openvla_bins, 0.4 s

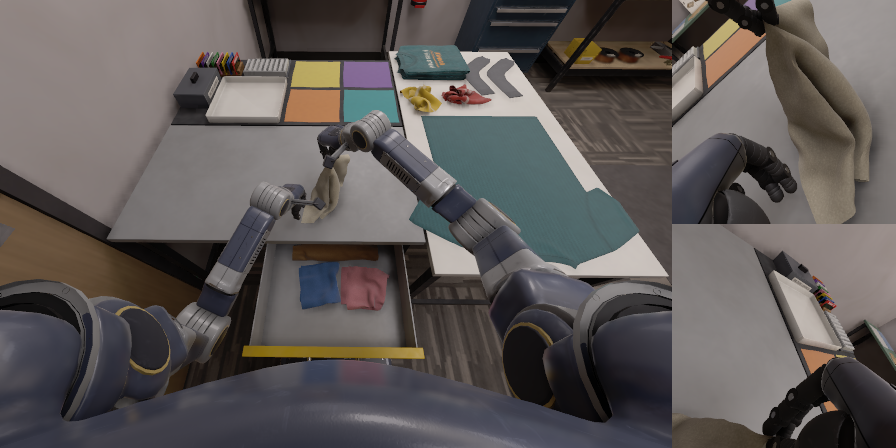R -18 -204 717, -1 30 95, -71 -67 21, 0, tips 14 38 125, 25 49 125, 9 53 126, -10 43 56, -22 42 51. L -118 -44 741, 0 50 87, -9 86 -50, 31, tips 15 -23 124, 24 -70 125, 6 -70 125, -10 -40 66, -21 -39 60. Base. Head 0 60. Camera 1436, 0 -50 -87

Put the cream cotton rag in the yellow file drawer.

128 128 128 128 128 128 0 128 128 128 128 128 128 128 128 128 128 128 128 128 128 128 139 129 144 128 128 128 84 128 128 128 128 128 128 128 128 128 128 128 128 128 128 128 128 128 128 128 128
